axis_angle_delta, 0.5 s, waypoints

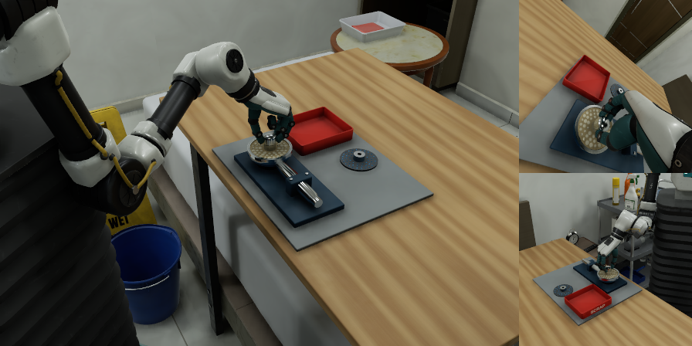R 457 -317 91, -1 0 -100, 75 -66 -1, 22, tips 16 28 124, 24 65 125, 6 65 125, -10 40 58, -21 40 53. Base. Camera -399 -722 696, 72 36 -60, 44 -90 -2

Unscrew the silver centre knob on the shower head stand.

position: 0.0 -0.1 0.2; rotation: 0.01 -0.01 1.00 61.8; gripper: 0.7; thumb: 0.1 1.8 -0.5; index: -0.2 -0.9 -0.3; middle: 0.0 -0.8 -0.3; ring: -0.1 0.2 -0.2; little: 0.0 0.1 -0.2
base: 0.0 0.0 0.0
